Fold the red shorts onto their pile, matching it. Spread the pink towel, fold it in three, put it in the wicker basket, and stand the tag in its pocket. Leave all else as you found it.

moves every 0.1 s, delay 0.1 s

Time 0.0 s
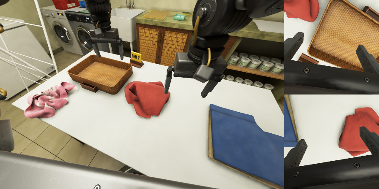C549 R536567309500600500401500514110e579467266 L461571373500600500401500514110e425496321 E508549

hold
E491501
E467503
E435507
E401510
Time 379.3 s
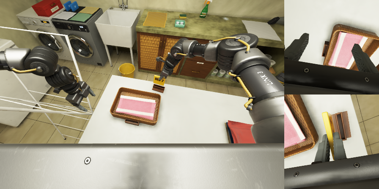C558 R535655383476597510537500593010e584559331 L425636321513599497521500598090e364544301 E500558

R473500462
R472500461500497500500
R473500461499497501500
R473500462499497501500e495498501
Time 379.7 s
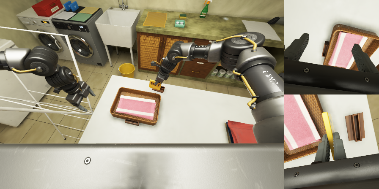C558 R525654370476597510535499594010e586558331 L425636321513599497521500598090e364544301 E500558

R473500462499498500500e490500502
R472500461500498500500e486501503
R472500461500497500500e487505502
R473500461500497500500e485505502
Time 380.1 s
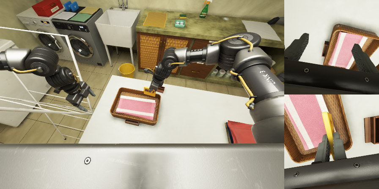C558 R516654357475597508532500595010e583559331 L425636321513599497521500598090e364544301 E500558

R472499461500497500500e482505502
R473500462e479505502
R473500462499497500500e475504502
R473500462499497500500e474503502
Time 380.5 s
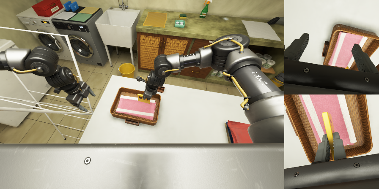C558 R503654340475597508528499596010e576561332 L425636321513599497521500598090e364544301 E500558

R473500461500497500500
R472500461500498500500
R472500461500498500500
R474500463500498500500
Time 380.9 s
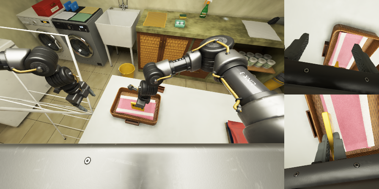C558 R493654324475597506525500597010e565562333 L425636321513599497521500598090e364544301 E500558

R476506467
R481514474
R489519485
R496518495
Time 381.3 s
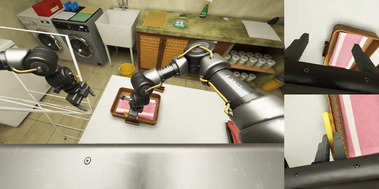C558 R483657312475597506523500597010e552567331 L425636321513599497521500598090e364544302 E500558

R501518500
R501518500
R501518501
R500516501500499500500
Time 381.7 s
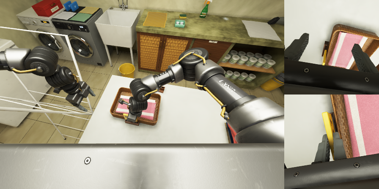C558 R482664310475597506523500597010e551573330 L425636321513599497521500598090e364544301 E500558

R501511500
hold
hold
hold
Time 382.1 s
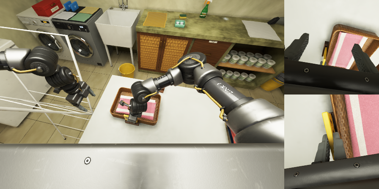C558 R482669310475597506522500598010e551576329 L425636321513599497521500598090e364544301 E500558

R500501500500501500500
R501503500
R501505499500501500500
R502505499
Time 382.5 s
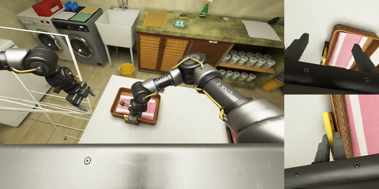C558 R482669310475597506523500597010e551577329 L425636321513599497521500598090e364544301 E500558

R501505500500501500500
R501505500
R500506500
R500506499
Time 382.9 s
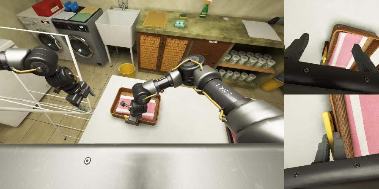C558 R482672310475597506524500597010e552578328 L425636321513599497521500598090e364544301 E500558

R500506500
R500505500
hold
hold
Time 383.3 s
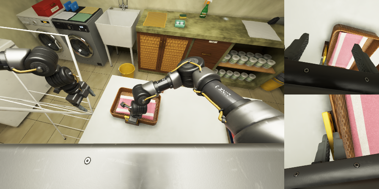C558 R482674310475597506524500597010e552580328 L425636321513599497521500598090e364544301 E500558

hold
R500504500
R501508500
R501510499
R500509499
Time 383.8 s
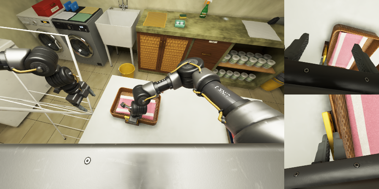C558 R483675310475597506524500597010e552581327 L425636321513599497521500598090e364544301 E500558

R500507499
R500505500
R500504500
R500504500
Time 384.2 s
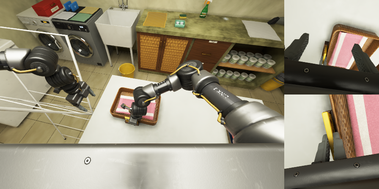C558 R482678310475597506524500597010e552583326 L425636321513599497521500598090e364544301 E500558

hold
hold
hold
R501501500500500500513
R501500500500500500516
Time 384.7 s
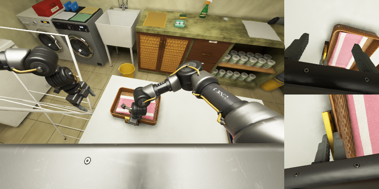C558 R482679310475597506524500597010e552584326 L425636321513599497521500598090e364544302 E500558

hold
hold
R500499500500500500503
hold
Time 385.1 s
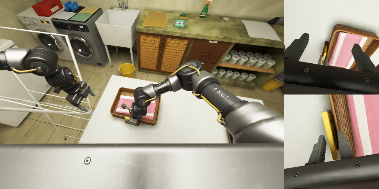C558 R483679310475597506524500597026e552584326 L425636321513599497521500598090e364544301 E500558

hold
hold
R500490500
R501480500500500500512
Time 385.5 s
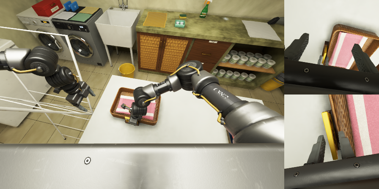C558 R483679310475597506524500597029e552584326 L425636321513599497521500598090e364544301 E500558

R503468499e501474509
R505462498500500500510
R509464499
R514472500500500500509
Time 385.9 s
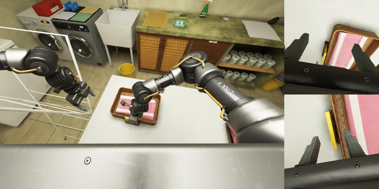C558 R484666310475597506524500597051e552575329 L425636321513599497521500598090e364544301 E500558

R516477500
R519479500500500500504
R529484500
R541489501499499499504
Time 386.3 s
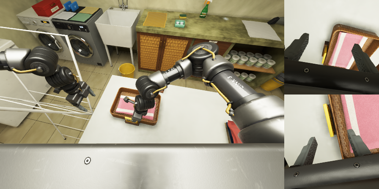C558 R491657310475597507524500597064e557568332 L425636321513599497521500598090e364544301 E500558

R549493501499499498500
R551494501499499498503
R551494501
R550493501500500498504e549488495
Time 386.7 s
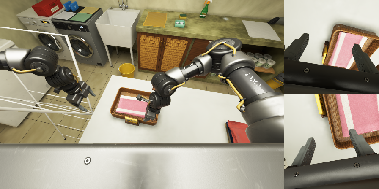C558 R509654310477597505523500597071e574564332 L425636321513599497521500598090e364544301 E500558

R550493501500500498500e547487491
R550493501500499498504e550487488
R550494501499499498500
R550493501499499498504
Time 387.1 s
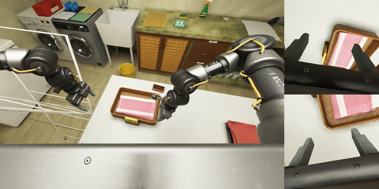C558 R529651311479598505522500597079e594559329 L425636321514599497521500598090e364544301 E500558

R551494501
R551493501500499498503
R550493501
R549493501499499498504e547488467
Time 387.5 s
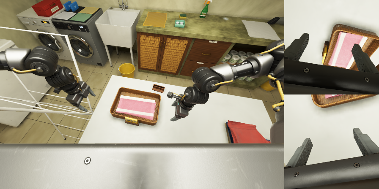C558 R546649311480598504522500598086e615556319 L425636321513599497521500598090e364544301 E500558

R550494501499500498500e546487464
R547494501
R531496500500500499500
R513498500
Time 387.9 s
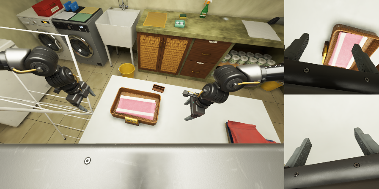C558 R567646311482598504521500598090e633552305 L425636321513599497521500598090e364544301 E500558

hold
hold
hold
hold
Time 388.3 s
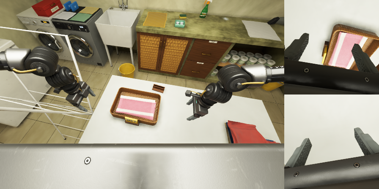C558 R569646311483598503521500598090e636551302 L425636321513599497521500598090e364544301 E500558

hold
hold
hold
hold
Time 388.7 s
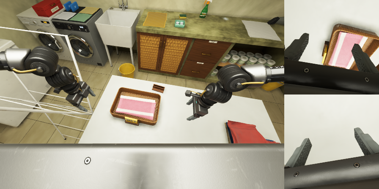C558 R569646311483598504521500598090e636551302 L425636321513599497521500598090e364544302 E500558

hold
hold
hold
hold
hold
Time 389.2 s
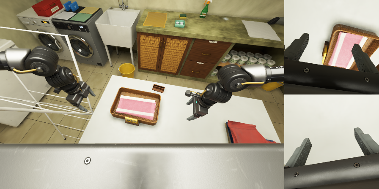C558 R569646311483598504521500598090e636551302 L425636321513599497521500598090e364544302 E500558

hold
hold
hold
hold
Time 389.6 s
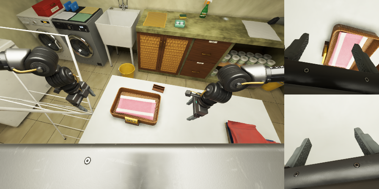C558 R569646311483598504521500598090e636551302 L425636321513599497521500598090e364544301 E500558

done
